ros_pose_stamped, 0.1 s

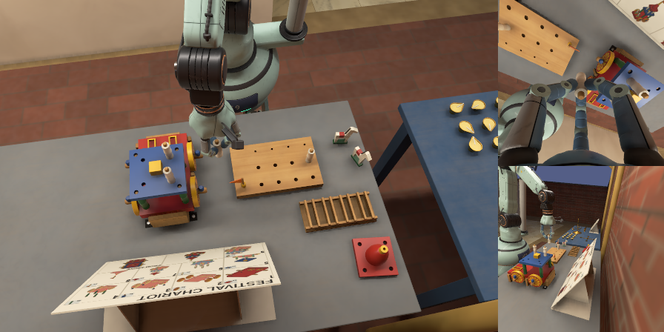R 339 -75 244, 0 1 -100, -2 -100 -1, 12, tips 0 -14 146, 13 7 146, -11 7 146. Base. Camera 777 -63 968, -45 6 -89, 15 99 -1
pose: {position: {x: 0.3390, y: -0.0750, z: 0.2441}, orientation: {x: -1.000, y: 0.010, z: -0.002, w: 0.006}}
gripper: {position: 0.0120}
thumb: {thumb_x: 0.0000, thumb_y: -0.0144, thumb_z: 0.1459}
index: {index_x: 0.0126, index_y: 0.0074, index_z: 0.1460}
middle: {middle_x: -0.0111, middle_y: 0.0066, middle_z: 0.1461}
base: {forward: 0.0000, left: 0.0000, turn_left: 0.000}

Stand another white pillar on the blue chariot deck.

pose: {position: {x: 0.3498, y: -0.1326, z: 0.2691}, orientation: {x: -0.996, y: 0.084, z: 0.000, w: 0.003}}
gripper: {position: 0.0000}
thumb: {thumb_x: 0.0000, thumb_y: 0.0041, thumb_z: 0.1353}
index: {index_x: -0.0099, index_y: -0.0056, index_z: 0.1305}
middle: {middle_x: 0.0110, middle_y: -0.0063, middle_z: 0.1301}
